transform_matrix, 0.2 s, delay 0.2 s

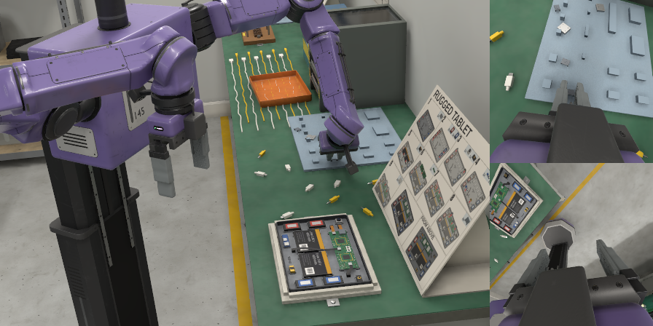R 370 -249 333, 0 0 -100, 0 -100 0, 94. L 341 439 33, -38 58 -72, 83 56 0, 17. Base. Camera 1003 -1065 882, -47 75 -46, 87 49 -8
right matrix: 1.000 0.001 0.001 0.370 0.001 -1.000 0.001 -0.249 0.001 -0.001 -1.000 0.333; gripper: 0.094
left matrix: -0.403 0.830 -0.384 0.341 0.597 0.557 0.577 0.439 0.693 0.003 -0.721 0.033; gripper: 0.017
base: 0.000 0.000 0.000

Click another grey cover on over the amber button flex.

right matrix: 1.000 0.001 0.001 0.370 0.001 -1.000 0.002 -0.249 0.001 -0.002 -1.000 0.333
left matrix: -0.389 0.835 -0.390 0.343 0.592 0.551 0.589 0.436 0.706 -0.002 -0.708 0.028; gripper: 0.015
